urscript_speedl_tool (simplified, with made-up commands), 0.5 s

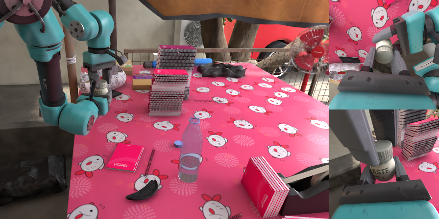R -202 387 880, 16 1 99, 99 -1 -16, 45. L -204 329 873, 0 100 1, -69 0 -73, 41. Camera 550, 2 44 90, 100 -5 0

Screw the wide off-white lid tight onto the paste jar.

right: speedl(in_tool([0.000, 0.000, 0.000, 0.00, 0.00, 0.00]), a=5)
right: rq_move(161)
left: speedl(in_tool([0.000, -0.001, 0.002, 0.00, 0.00, 1.95]), a=5)
left: rq_move(171)
